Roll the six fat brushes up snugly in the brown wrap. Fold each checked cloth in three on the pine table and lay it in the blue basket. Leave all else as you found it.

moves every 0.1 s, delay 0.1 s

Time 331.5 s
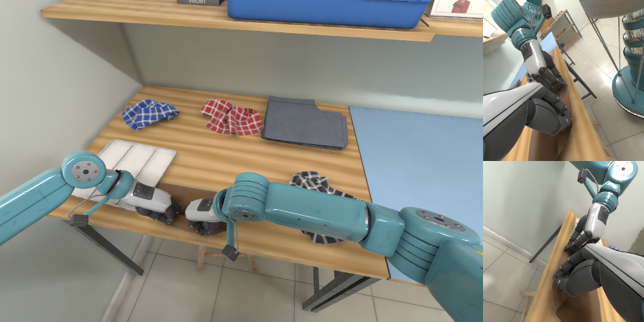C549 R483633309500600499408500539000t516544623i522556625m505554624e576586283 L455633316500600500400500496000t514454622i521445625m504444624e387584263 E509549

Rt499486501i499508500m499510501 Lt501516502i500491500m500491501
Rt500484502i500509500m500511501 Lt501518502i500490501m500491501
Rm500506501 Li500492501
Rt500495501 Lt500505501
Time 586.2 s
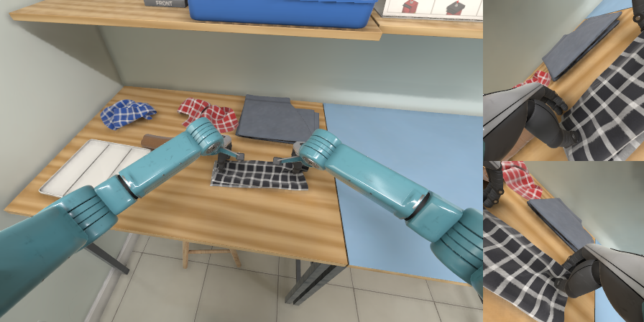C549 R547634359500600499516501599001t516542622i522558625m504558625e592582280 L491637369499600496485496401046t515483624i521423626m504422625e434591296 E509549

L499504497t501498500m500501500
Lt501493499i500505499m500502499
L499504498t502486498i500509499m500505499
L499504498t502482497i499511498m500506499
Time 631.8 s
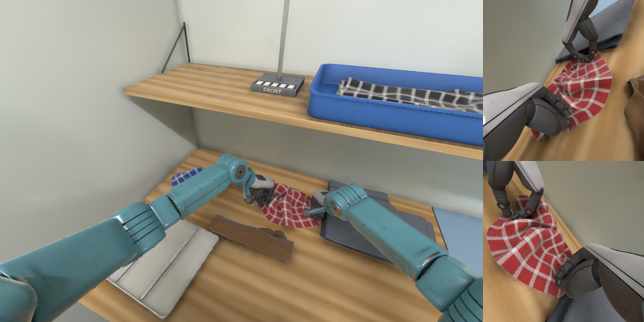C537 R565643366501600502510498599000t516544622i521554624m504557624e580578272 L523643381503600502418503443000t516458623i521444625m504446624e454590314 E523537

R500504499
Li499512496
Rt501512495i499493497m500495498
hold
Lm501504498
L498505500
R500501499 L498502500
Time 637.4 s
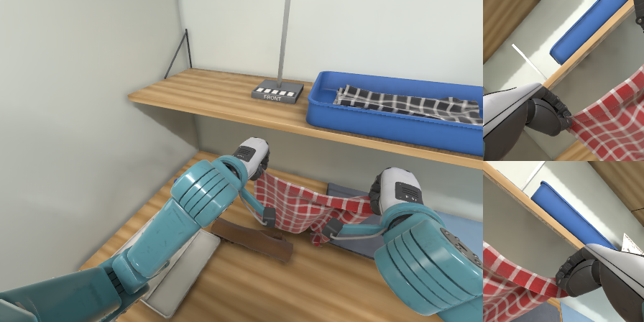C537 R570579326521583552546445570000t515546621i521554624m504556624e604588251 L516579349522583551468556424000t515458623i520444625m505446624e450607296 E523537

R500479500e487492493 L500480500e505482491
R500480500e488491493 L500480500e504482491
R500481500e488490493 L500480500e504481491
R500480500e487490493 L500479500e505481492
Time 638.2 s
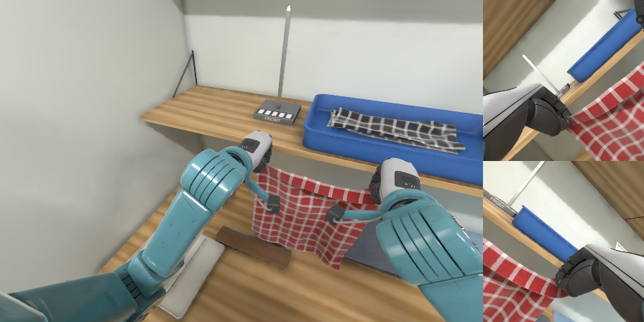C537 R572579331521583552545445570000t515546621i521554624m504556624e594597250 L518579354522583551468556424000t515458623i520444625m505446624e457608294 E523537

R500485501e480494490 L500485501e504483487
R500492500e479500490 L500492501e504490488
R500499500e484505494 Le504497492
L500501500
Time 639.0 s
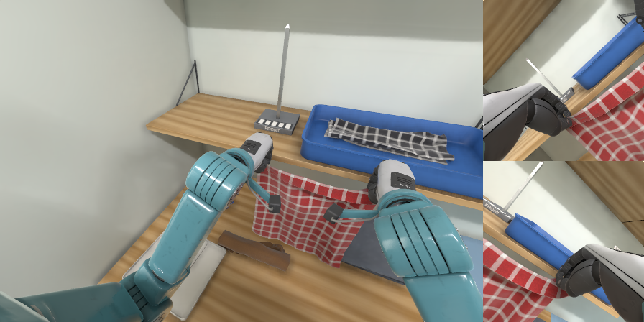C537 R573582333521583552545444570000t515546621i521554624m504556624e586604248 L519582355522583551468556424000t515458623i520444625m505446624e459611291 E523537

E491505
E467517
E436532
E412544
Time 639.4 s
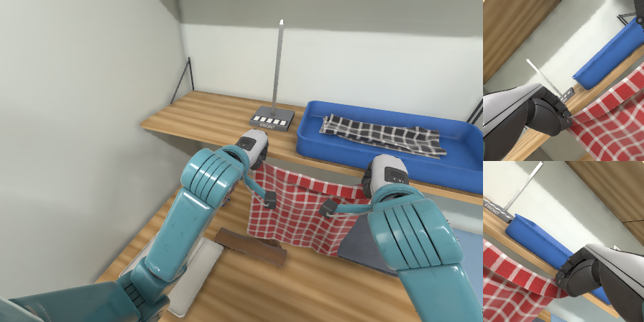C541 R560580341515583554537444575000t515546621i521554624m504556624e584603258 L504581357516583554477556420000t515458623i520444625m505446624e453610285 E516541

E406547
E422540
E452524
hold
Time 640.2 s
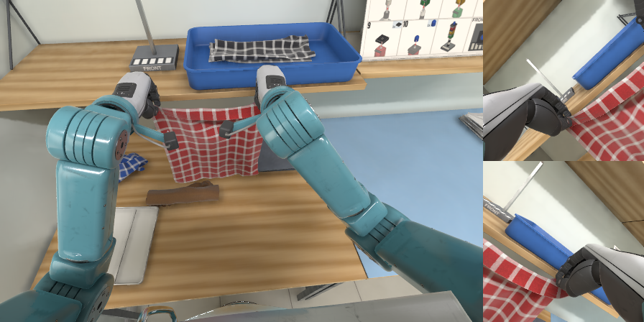C551 R516577355494583556507444583000t515546621i521554624m504556624e568600287 L458577349495583556508556417000t515458623i520444625m505446624e437607264 E494552

hold
hold
hold
hold
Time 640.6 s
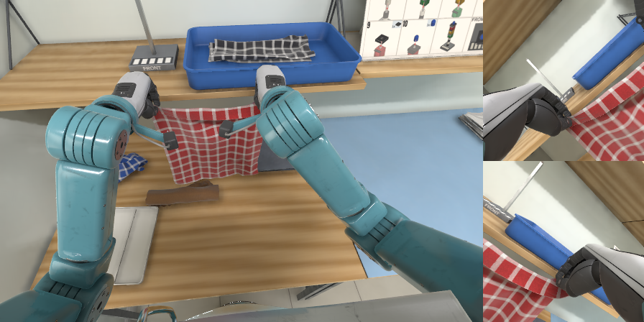C551 R516577355494583556507444583000t515546621i521554624m504556624e568600287 L458577349495583556508556417000t515458623i520444625m505446624e437607264 E494552

hold
hold
hold
R503500500 L503500501e499498503
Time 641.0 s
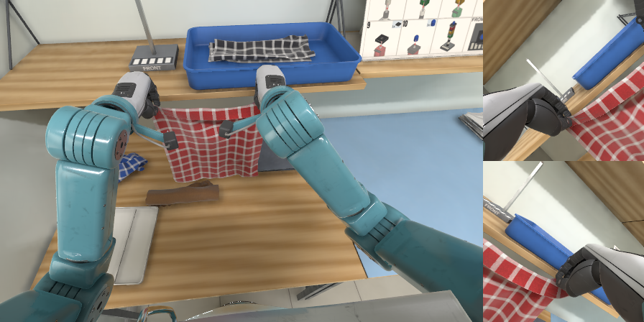C551 R516577355494583556507444583000t515546621i521554624m504556624e568600287 L458577349495583556508556417000t515458623i520444625m505446624e437607264 E494552

R506500500e509497503 L506500501e496497505
R511501501e513496503 L510500501e494495507
R515501502499500500500e514498500 L515501501499500500500e493493509
R518501502 L518501502e495492511
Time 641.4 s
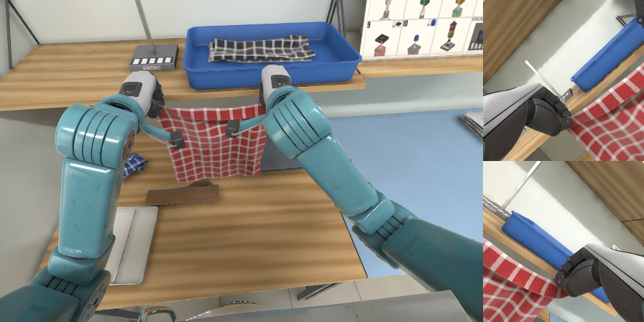C551 R521577355494583555507445583000t515546621i521554624m504556624e573599288 L462577349495583555508555417000t515458623i520444625m505446624e434605266 E494552

R519501502 L520501502e497491512
R521501502 L521501502e498491513
R521501502 L520500502e499490513
R520502502499501499500 L520501503499500500500e500490514
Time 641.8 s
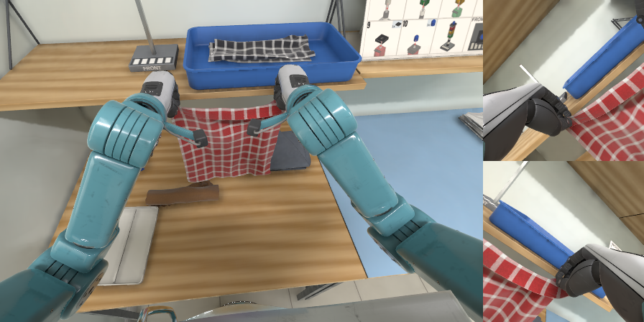C551 R530578356494583555507445583000t515546621i521554624m504556624e580599285 L472578351494584555508555417000t515458623i520444625m505446624e433602272 E494552

R520502502 L521502502e500490514
R520503502499500500500 L521503502e501491512
R520504502 L520504502e506494509
R520505502 L520505502
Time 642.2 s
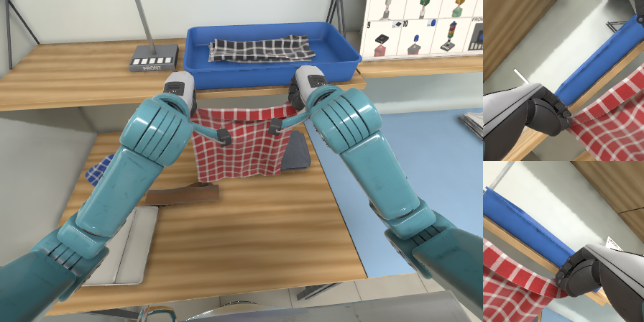C551 R538579357494584554507446584000t515546621i521554624m504556624e588599283 L479579351494584554509554417000t515458623i520444625m505446624e434598277 E494552

R520506502499500500500 L519506502499500500500
R519507502 L519506502
R519508502499500500500 L519508502499501500500
R519508502 L519508502499501500500
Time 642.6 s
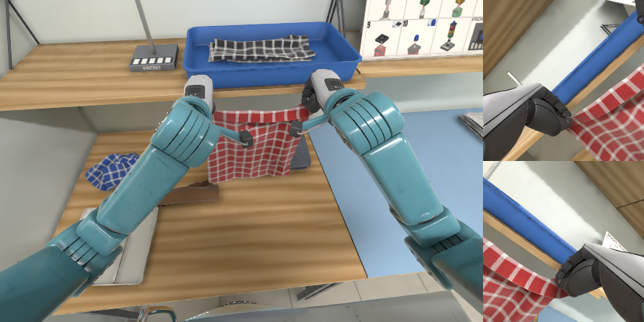C551 R546582358494585553507447585000t515546621i521554624m504556624e595599278 L487582352494585553508553416000t515458623i520444625m505446624e441598278 E494552

R518508502499500499500 L518508502499500500500
R516510502 L516510501499500500500
R514511501499501500500 L513512501498500499500
R510514500498500500500 L510514500
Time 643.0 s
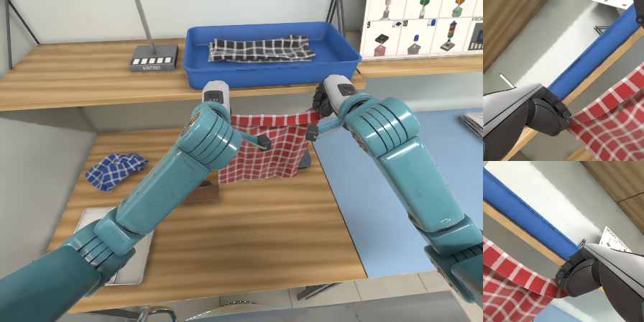C551 R554587359495585552507449586000t515546621i521554624m504556624e600599273 L495587353495586551509551415000t515458623i520444625m505446624e446598277 E494552

R507515499498500500500 L507515499498500500500
R505517498497500500500 L504517498498500500500
R503518497497500500500 L502518497498500500500
R501518495497500499500 L501518494497500500500e496504494
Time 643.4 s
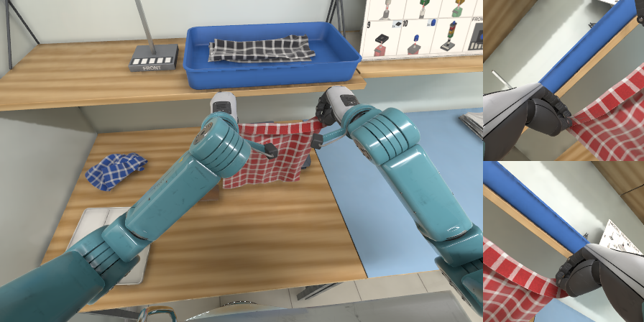C551 R555594357495588548506452588000t515546621i521554624m504556624e602600269 L497595352494587548509549413000t515458623i520444625m505446624e447600275 E494552

R501517492497500499500 L501517492497500499500
R501516490497500500500e505501489 L501516490497500499500
R501515488497500500500e506501489 L501515488496500500500
R501515486497500500500 L501514487496500500500
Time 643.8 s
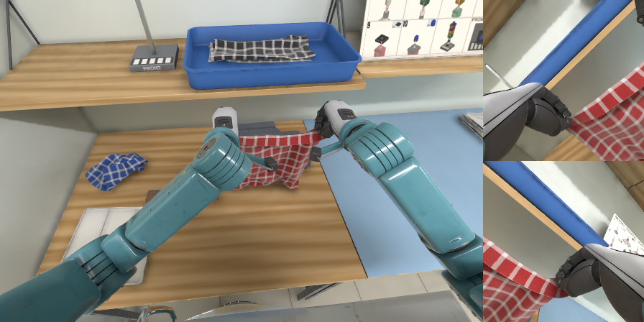C551 R556600354495589545506456589000t515546621i521554624m504556624e604601264 L497601348495589544509545411000t515458623i520444625m505446624e445603271 E494552

R501514486496500499500 L501514486496500500500
R502513485496500499500 L501513485497500500500
R502513485496500500500 L502513485496500500500
R502513485496500500500 L502513485496500499500
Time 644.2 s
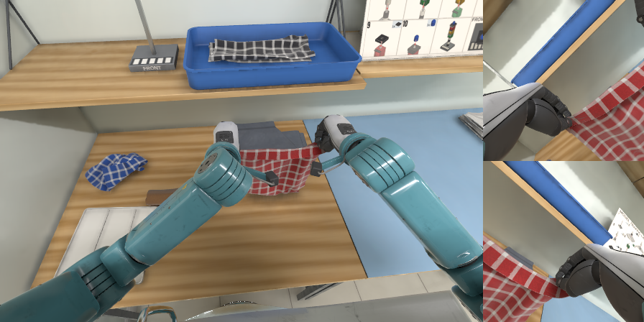C551 R557607346496592539506461592000t515546621i521554624m504556624e606601259 L498607340495592539509539408000t515458623i520444625m505446624e445605267 E494552

R501514485497500500500 L502514485496500499500
R501514485497500499500 L501514485497500500500
R502513485496500499500 L502513485497500500500
R502513485496500500500 L502513485497500500500
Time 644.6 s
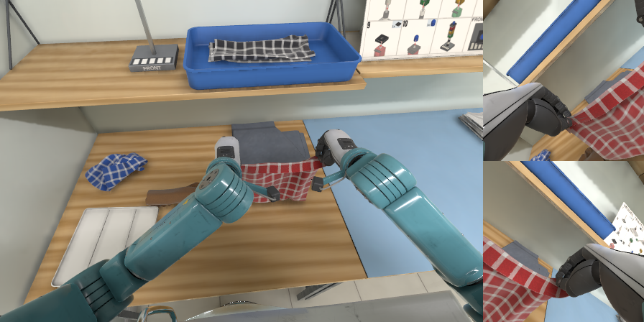C551 R557612340497594535505465594000t515546621i521554624m504556624e608602253 L498612334496594535509535407000t515458623i520444625m505446624e445608262 E494552

R501513485497500500500 L501513485496500500500
R501513485497500500500 L501513485496500500500e497503492
R502513485496500499500 L501513485496500499500e497503492
R502512486496500499500 L501512487497500499500
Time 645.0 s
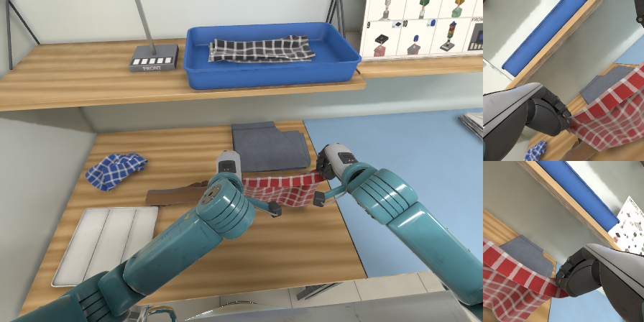C551 R558618334497595530505470595000t515546621i521554624m504556624e609602247 L499618328496595530509530405000t515458623i520444625m505446624e444610258 E494552

R501511488497500500500 L502511488498500500500
R501508491 L502507491498500500500
R501505494499500500500 L501505494
hold
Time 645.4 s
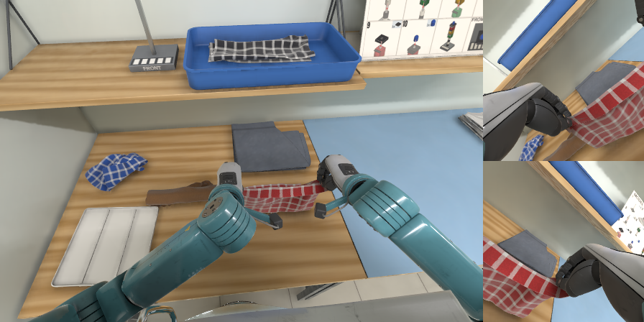C551 R558622329497596527505473596000t515546621i521554624m504556624e610601244 L500622324497596527510527404000t515458623i520444625m505446624e444611255 E494552

hold
R500500500 L500500500
hold
hold
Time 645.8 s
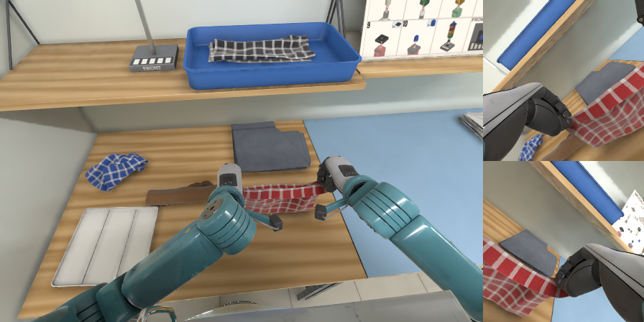C551 R558622329497596527505473596000t515546621i521554624m504556624e610601244 L500622323497596527510527404000t515458623i520444625m505446624e444611255 E494552

hold
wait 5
R500502501 L500502501
R499504502499500500500 L500505502
R499507504 L499508503499500500500
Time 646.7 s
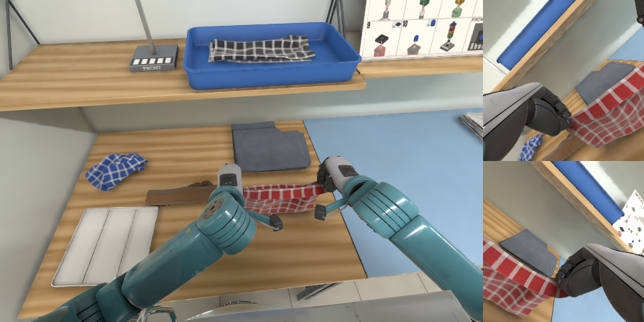C551 R558623330497596527505473596000t515546621i521554624m504556624e610601244 L500623324497596527510527404000t515458623i520444625m505446624e444611255 E494552

R499509506499500500500e499500506 L499510505498500499500
R499510509498500500500 L499511508
R499511511 L499511510499500500500
R499511512499500500500 L498511511498500500500
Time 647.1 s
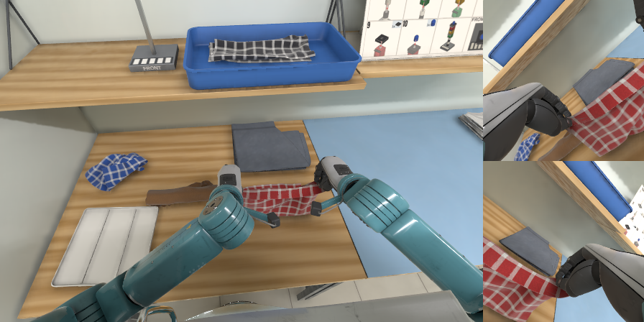C551 R558627333497597525505475597000t515546621i521554624m504556624e609602247 L499627327497597525510525404000t515458623i520444625m505446624e443611255 E494552

R498510512499500500500 L499510512
R498509512498500500500 L499510513499500500500
R499509513 L499510514499500500500
R499509513499500500500 L499510513498500499500
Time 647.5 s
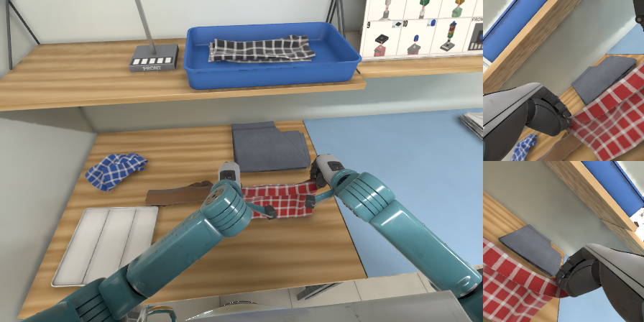C551 R557632339498597523505478597000t515546621i521554624m504556624e606603250 L499632333497597522510523403000t515458623i520444625m505446624e444610257 E494552

R498510512498500500500 L498510513
R499509512 L498509513499500500500
R499509513499500500500 L499509513499500500500e500496509
R499509513499500500500 L499510513498500500500
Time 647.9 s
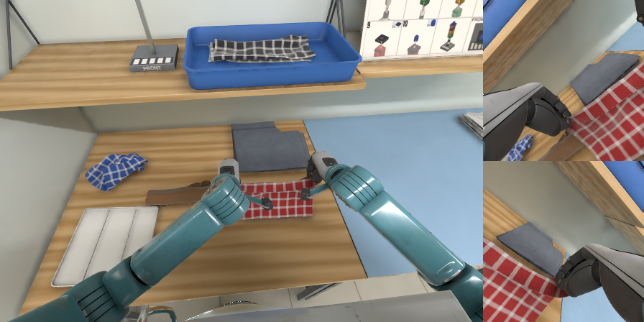C551 R557636345498598520505480598000t515546621i521554624m504556624e603604254 L498637338498598520510520403000t515458623i520444625m505446624e444609260 E494552

R499510513 L498510513
R499510512499500500500 L499510513499500500500
R499510512499500500500 L499510513
R499510512499500500500 L499510513499500499500
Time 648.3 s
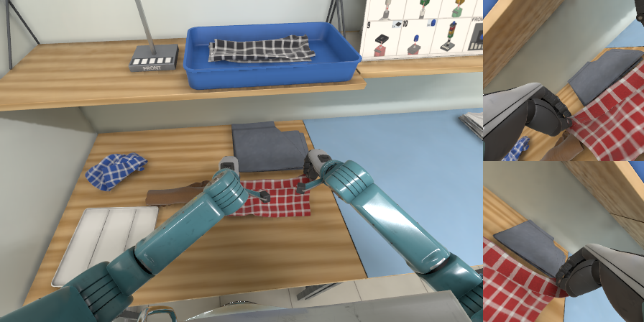C551 R556639349498598519505481598000t515546621i521554624m504556624e601605258 L497641343498598519510519402000t515458623i520444625m505446624e445608263 E494552

R498510512499500499500 L499510513
R498510512499500499500 L499510513499500500500
R499510512499500500500 L498510512499500500500
R499510512499500500500 L498510512499500500500
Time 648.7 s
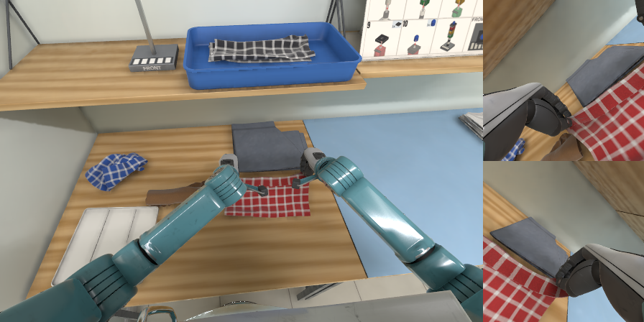C551 R556644354498599517505483598000t515546621i521554624m504556624e597605262 L497645349498599517510517402000t515458623i520444625m505446624e447606266 E494552

R499510512499500500500 L499510513499500500500
R499509511499500500500 L499509512499500500500
R499508510499500500500 L499508510
R499506507 L499506507
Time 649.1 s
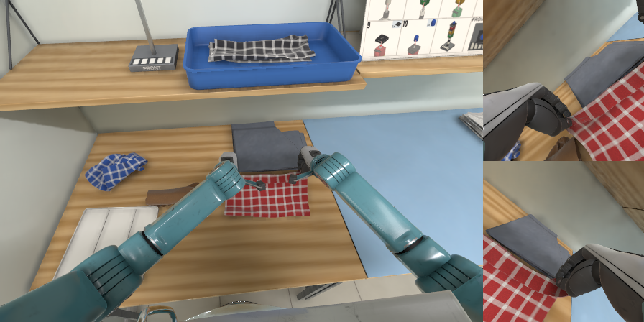C551 R555648359499599515505485599000t515546621i521554624m504556624e594605266 L496649354498599515510515402000t515458623i520444625m505446624e449604269 E494552

R500504504 L500503505499500500500
R500501502 L500501502
R500500501
hold
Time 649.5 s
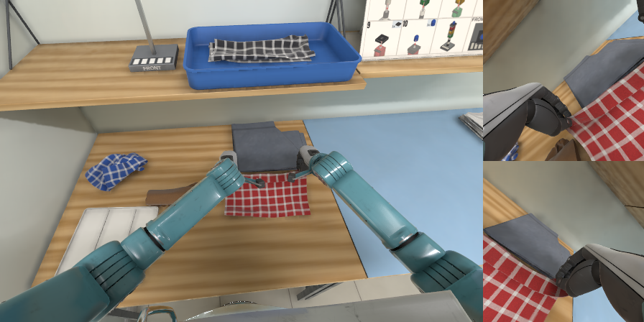C551 R555649360499599515505485599000t515546621i521554624m504556624e594605267 L496650355498599514510515402000t515458623i520444625m505446624e449604270 E494552

L500501500
hold
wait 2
R500501499499500500500 L500501499500501500500
R500503497498501500500 L500502497499501500500
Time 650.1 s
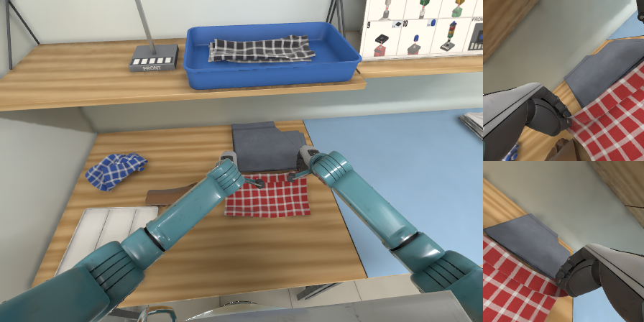C551 R555649360499599515505485599000t515546621i521554624m504556624e594605267 L496650355498599515510515402000t515458623i520444625m505446624e449604270 E494552

R501505494498502500500 L500505495498502500500
R501507492498502500500 L501506493498503499500
R501508490497502500500 L501507491497503499500
R501508488496502500500 L501508490496502500500
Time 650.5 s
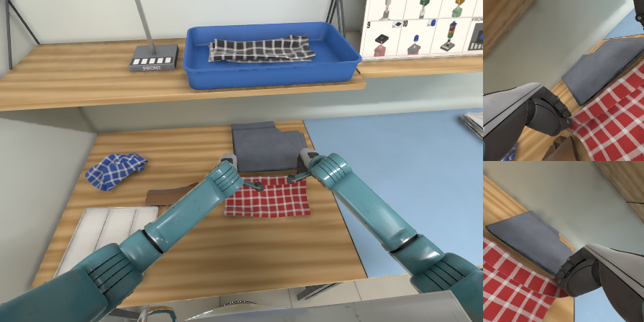C551 R555651357499599512507488599000t515546621i521554624m504556624e593606265 L497652352499599512507512401000t515458623i520444625m505446624e448605268 E494552

R502508488495502500500 L501508489495501500500
R502507488495501500500 L501507488495501500500
R502507487495501499500 L501506488495501499500
R501506486495500499500e505499497 L502506488495500499500
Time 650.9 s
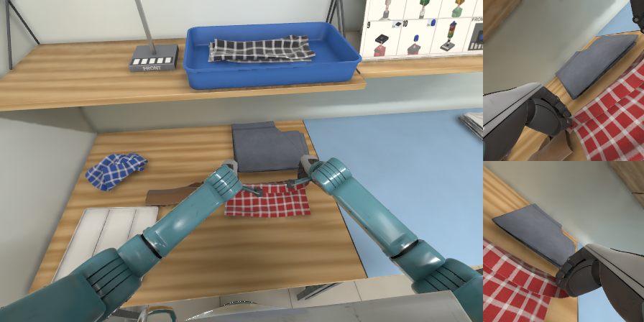C551 R556655351500600504510496599000t515546621i521554624m504556624e594607263 L497656347500600504505504400000t515458623i520444625m505446624e448606267 E494552

R501506487495500500500 L501506489495500500500
R502506487495500500500 L501506489495500500500e498500499
R502506487494500499500 L501505488494500499500
R501505487494500499500 L501504489494500499500
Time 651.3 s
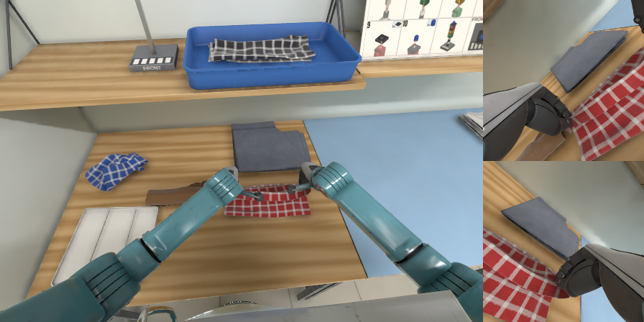C551 R557657346500600498510502599000t515546621i521554624m504556624e595606261 L497658342500600498505498400000t515458623i520444625m505446624e447606266 E494552

R501505487494500499500 L502505489494500499500
R501505487495500500500 L502504489495500500500
R501504488495500500500 L501504490495500500500
R501503489495500499500 L501503492496500500500
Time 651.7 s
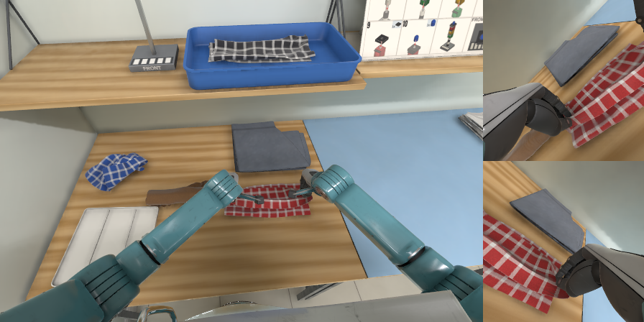C551 R557659340501599490510510599000t515546621i521554624m504556624e596607260 L498660337501599490505490401000t515458623i520444625m505446624e447607265 E494552

R501503492496500499500 L500503494497500499500
R500502495 L500502496498500499500
R500501498499500500500
hold
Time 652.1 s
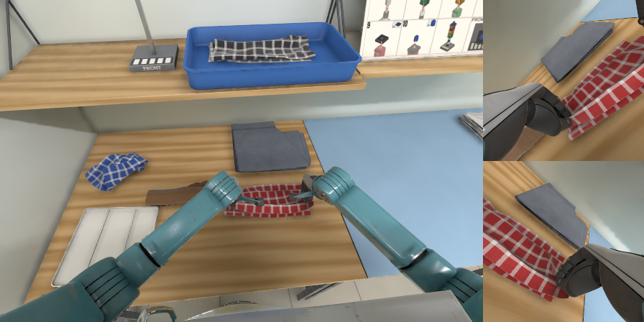C551 R557660337502599485510515598000t515546621i521554624m504556624e596607260 L498661335502599486505486401000t515458623i520444625m505446624e447607264 E494552

R500500500
hold
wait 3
R500501501 L500501500
R500502501 L500502501
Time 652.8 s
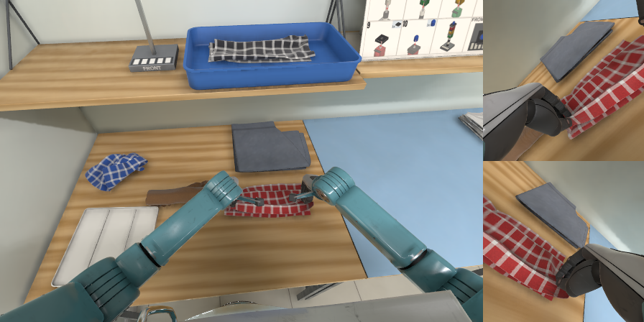C551 R557661337502599485510515598000t515546621i521554624m504556624e596607260 L498661335502599486505485401000t515458623i520444625m505446624e447607264 E494552

R500504501501500500500 L500504501501500501500
R500506502502500500500 L500505502
R500507502502500501500 L500506502501500500500
R500507502502500501500 L500507503502500500500
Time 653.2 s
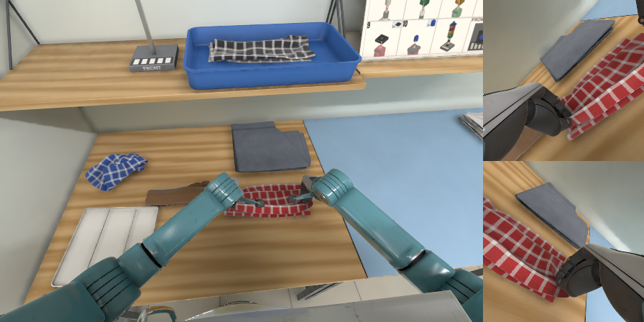C551 R557663338501599487510513599000t515546621i521554624m504556624e596607259 L498663335501599487505487401000t515458623i520444625m505446624e448607264 E494552

R500507502502500500500 L500507503502500501500
R499507502503500500500 L500507502502500501500
R500507503503500500500 L500506503503500500500
R500507502503500500500 L500506502503500500500
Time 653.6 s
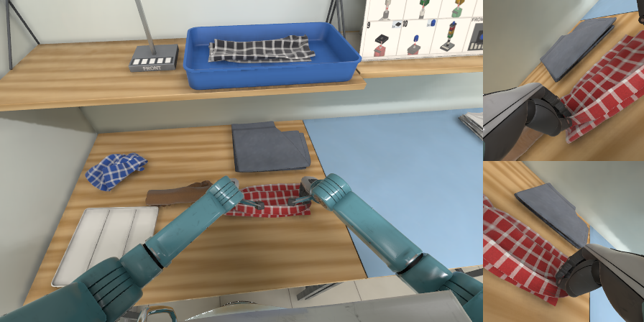C551 R557666339501600490510509599000t515546621i521554624m504556624e595608258 L498666337501600490505490401000t515458623i520444625m505446624e449607264 E494552

R500506502503500500500 L499506502503500500500
R499506502503500501500 L499505502503500500500
R499504502 L500504502
R500502501502500500500 L500503501501500501500
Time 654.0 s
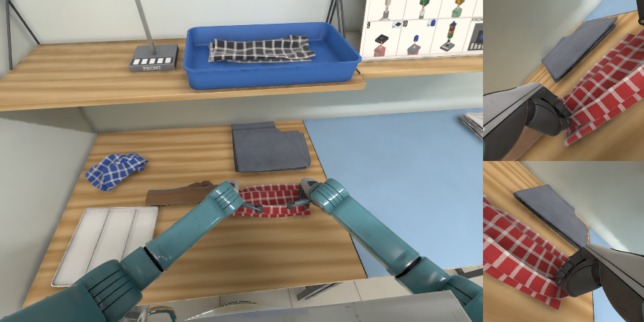C551 R557668340500600494510506599000t515546621i521554624m504556624e594608257 L498668338501600494505494400000t515458623i520444625m505446624e449608263 E494552

hold
R500501500500500500500
hold
hold
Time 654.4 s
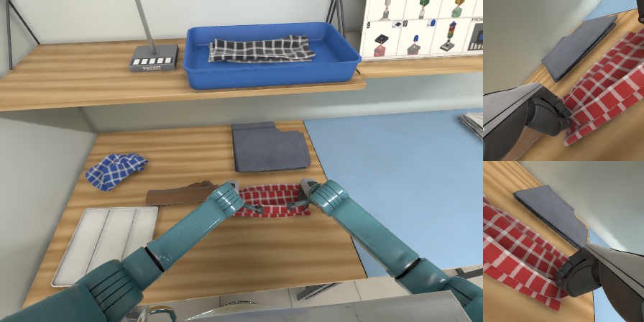C551 R557668340500600495510505599000t515546621i521554624m504556624e594608257 L498669338500600494505494400000t515458623i520444625m505446624e449608263 E494552

R500501498t502510496m500496499 L500500499
R500501497t501502499i500499499m500501500 L500500498501500499500t502493497i500505498m500498500
R501500497t500487502i500510501m500509501 L500500497t501509500i501493500m499489501
R501500497501500500500t500477503i500517502m500515501 L500500497501500500500t500520501i501485500m499484501
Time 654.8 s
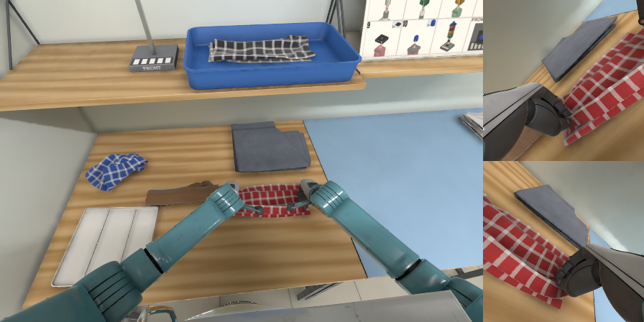C551 R557669339500600495510505599000t515544622i521556624m504558624e595608256 L498668337501600495505495400000t515458623i521443625m505443624e449608262 E494552

R500500497t500477503i500516502m500514501 L500500497t500522501i500483500m500484501
R500500497 L500501497t500514501i500489500
R500500497t500494500 L500501497501500500500i500496500
R501501497501500500500 L500500497m500499500
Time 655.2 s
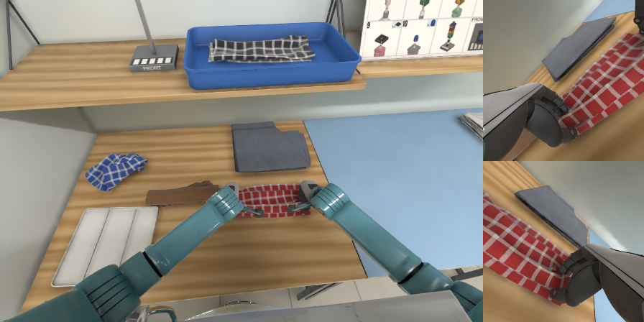C551 R557669338500600496510504599035t515522624i521572626m504572625e595608255 L498669336500600497505497400037t515479624i521427625m504427625e448609261 E494552

R501501497 L501500497
R500500497 L501500498
R500500499
hold
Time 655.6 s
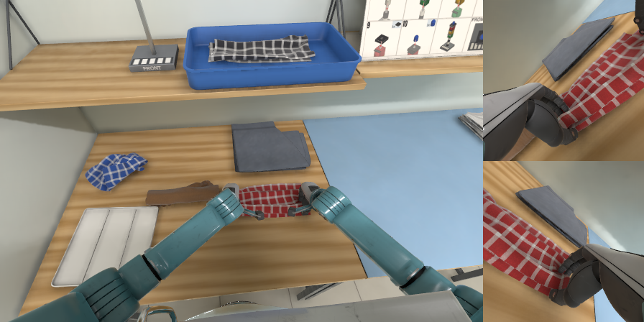C551 R558669337500600497510503599036t515522624i521572626m504572625e595609253 L498669335500600497505497400037t515479624i521427625m504427625e448609260 E494552

hold
L500500500501500500500
hold
hold
R500496499500499500500t500497500i500503500m500503500 L500496499t500503500i500497500m500497500
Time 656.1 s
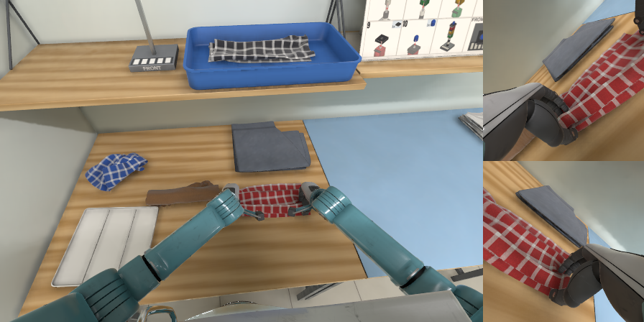C551 R558669337500600497510503599036t515522624i521572626m504572625e595609254 L498669335500600498505498400037t515479624i521427625m504427625e448609260 E494552

R500491499501497500500t500494500i500506500m500506500 L500491499500501500500t500506500i500494500m500494500
R500484499502495500500 L500485499501502500500
R500480499502494500500 L499481499502502500500
R500482499501494501500 L499483498e492499501
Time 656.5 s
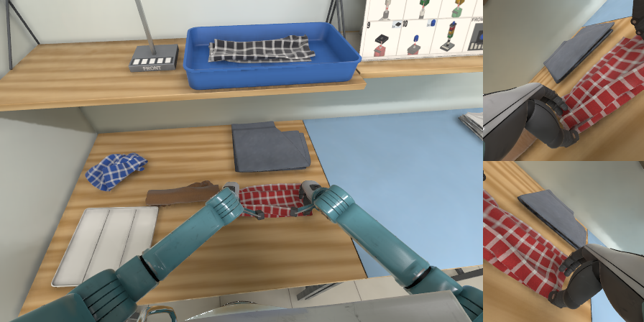C551 R557664337500600499505501600046t515516624i521578626m504578625e599607253 L498664335501600499503499400047t515484624i521422625m504422625e446609259 E494552

R500488499501496501500 L500488499
R500494499501498500500 L500494500500501500500
hold
L500500500
